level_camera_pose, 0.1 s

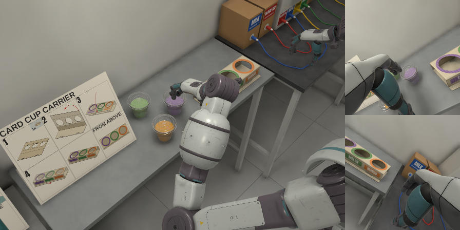R 573 1012 1207, -7 100 7, -70 -9 71, 75, tips 21 10 153, 30 106 155, 6 105 155. L 70 993 899, -10 99 9, 70 13 -70, 119, tips 21 14 152, 30 -130 153, 6 -130 154. Base. Camera 1982, 0 76 65, 100 0 0
R643753552493600507430491571075t500500500i500500500m500500500 L517748475490599509570513430119t500500500i500500500m500500500 B500500500

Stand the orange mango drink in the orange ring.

R643753552494600506430491571075m500499500 L503751468495600503573506432119
